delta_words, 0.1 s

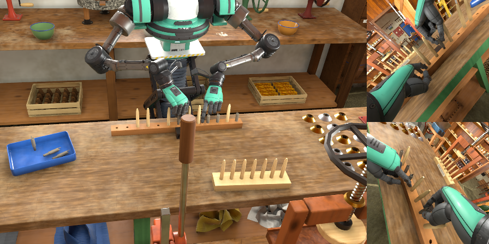R 31 842 1190, 1 100 1, 76 0 -64, 1, tips 15 35 124, 17 56 126, 6 45 63, -11 43 56, -22 42 51. L 155 899 1275, -5 97 -24, 16 25 96, 0, tips 32 -78 95, 29 -116 118, 5 -40 64, -10 -38 59, -22 -37 55. Base. Camera 913, 3 59 81, 100 -6 0

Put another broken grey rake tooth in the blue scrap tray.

R right 1 up 36 near 2 tipaway 0 close 1t505515495i501485495m500500500r500500500l501499501 L right 2 down 20 away 7 tipaway 4 tipright 2t500500500i497536508m500500500r500500500l500500500 B500500500
